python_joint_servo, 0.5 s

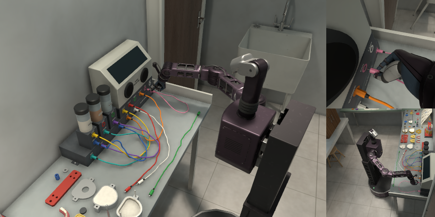R joints 82 39 -84 62 70 -65 128, 686 -243 106, 48 55 -68, 12 -81 -57, 3, tips 14 28 105, 14 49 106, 5 38 52, -9 36 47, -18 35 42. Torso joints 660. Base. Camera -154 791 1012, 46 -63 -62, -81 -59 0
arm.servo_j([1.438, 0.673, -1.464, 1.076, 1.219, -1.133, 2.230])
arm.gripper.move(0.003)
arm.move_thumb(0.014, 0.028, 0.105)
arm.move_index(0.014, 0.049, 0.106)
arm.move_middle(0.005, 0.038, 0.052)
arm.move_ring(-0.009, 0.036, 0.047)
arm.move_little(-0.018, 0.035, 0.042)
torso.move(0.660)
base.move(0.000, 0.000, 0.000)

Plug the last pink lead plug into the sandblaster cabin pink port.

arm.servo_j([1.446, 0.624, -1.457, 0.984, 1.237, -1.145, 2.187])
arm.gripper.move(0.000)
arm.move_thumb(0.016, 0.042, 0.099)
arm.move_index(0.016, 0.034, 0.100)
arm.move_middle(0.005, 0.038, 0.053)
